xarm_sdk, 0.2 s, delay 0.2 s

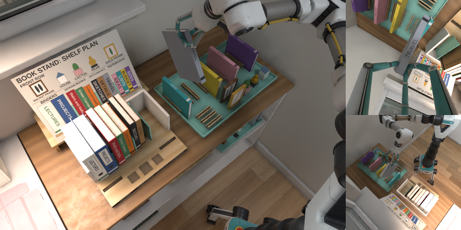R 547 -452 394, 46 -28 -84, 51 86 -1, 13, tips 0 -20 198, 4 9 195, -3 9 195. Base. Camera 350 214 1007, 18 -49 -85, -94 -34 0
arm.set_servo_cartesian([546.7, -451.6, 394.0, -179.6, 32.4, 149.7])
arm.set_gripper_position(64)
arm.move_thumb(0.0, -19.7, 197.8)
arm.move_index(4.2, 8.8, 195.4)
arm.move_middle(-2.9, 9.0, 194.9)
base.move(0.0, 0.0, 0.0)

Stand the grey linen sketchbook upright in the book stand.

arm.set_servo_cartesian([575.0, -338.9, 398.1, -180.0, 37.7, 149.6])
arm.set_gripper_position(152)
arm.move_thumb(0.0, 15.0, 183.4)
arm.move_index(-22.4, -12.5, 178.4)
arm.move_middle(22.3, -12.5, 178.1)
base.move(0.1, -0.1, 0.0)
